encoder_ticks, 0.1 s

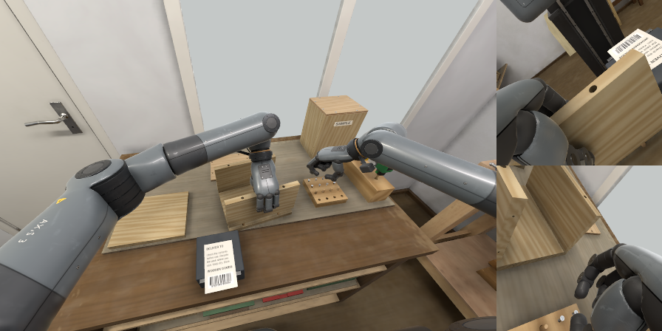R joints 11 85 -15 118 93 -52 -13, 527 -320 123, 0 0 -100, 74 68 0, 7, tips 17 30 107, 25 63 109, 6 44 75, -13 40 67. L joints 78 17 -64 77 116 -102 -95, 446 -90 118, -4 0 -100, 99 12 -3, 9, tips 16 -33 123, 25 -59 125, 6 -58 124, -13 -57 122. Torso joints 635. Base. Head -8 43. Camera 133 -12 576, 73 -10 -68, -14 -99 0
2178,3020,1883,3389,3101,1453,1900,7,17,30,107,25,63,109,6,44,75,-13,40,67,2937,2245,1319,2919,3367,892,962,9,16,-33,123,25,-59,125,6,-58,124,-13,-57,122,635,0,0,2048,1959,2536

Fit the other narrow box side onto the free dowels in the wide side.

2178,3020,1882,3389,3101,1453,1900,7,17,30,107,25,63,109,6,44,75,-13,40,67,2934,2241,1317,2915,3363,891,956,0,24,-78,97,23,-30,110,6,-45,118,-12,-48,118,635,0,0,2048,1959,2536
